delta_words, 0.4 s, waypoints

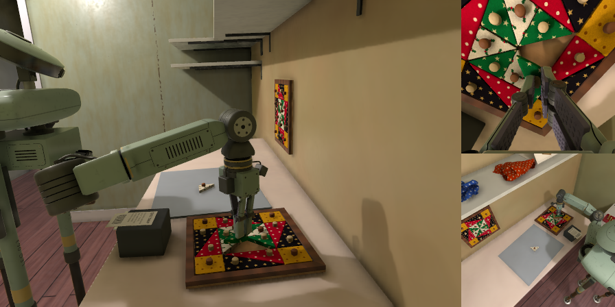R 10 352 658, 0 100 0, 64 -1 -77, 8. Base. Camera 426, -1 25 97, 100 4 0

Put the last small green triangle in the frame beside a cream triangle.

R down 25 tipaway 0 open 1 B500500500
